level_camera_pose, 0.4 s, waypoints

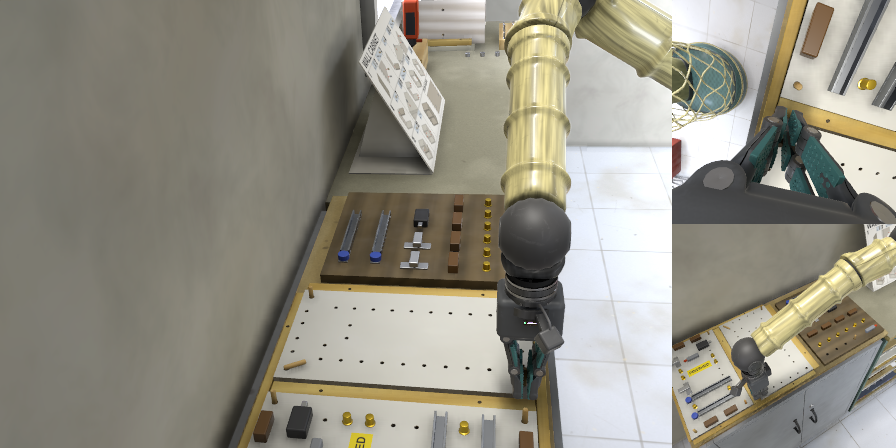R 196 716 742, 0 100 0, -98 0 18, 6. Base. Camera 777, -4 52 85, 100 9 0
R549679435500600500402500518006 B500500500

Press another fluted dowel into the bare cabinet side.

R549681436500600500402500519000
